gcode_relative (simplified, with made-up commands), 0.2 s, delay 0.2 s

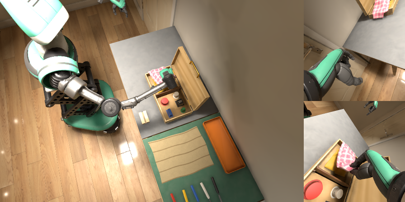R 602 -311 142, 26 1 -96, -2 100 0, 0, tips 12 39 124, 24 46 124, 5 52 125, -10 43 56, -22 42 51. L 489 291 158, 0 0 -100, -82 58 0, 47, tips 15 -4 124, 15 -89 126, 6 -43 74, -10 -40 66, -22 -39 59. Base. Camera 311 -826 1230, 13 35 -93, 94 -34 0

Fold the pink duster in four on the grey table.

T1 G91 G1 X1.1 Y-22.3 Z-12.5 A0.2 B-0.9 C0.0 S0.2
T2 G91 G1 X0.0 Y0.0 Z0.0 A0.0 B0.0 C0.0 S47.5
